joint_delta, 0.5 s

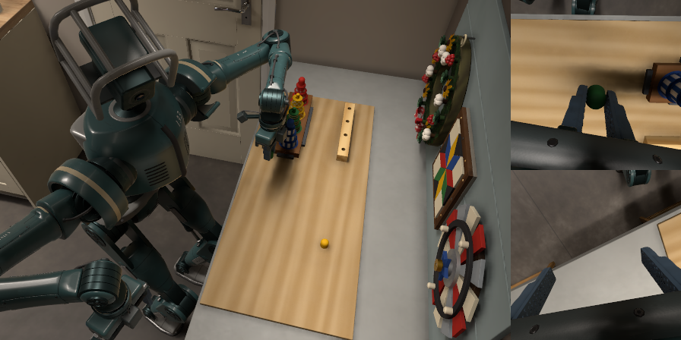R joints 29 105 -9 125 -67 98 -148, 291 -389 240, 0 0 -100, 0 100 0, 110. L joints 93 69 -82 139 99 -96 72, 298 238 155, 0 -1 -100, -4 100 -1, 23. Torso joints 344. Base. Camera 660 -532 1121, -30 56 -78, 88 48 0

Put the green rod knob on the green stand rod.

R499500501500500500500500 L491763544437509451177477 B500500500
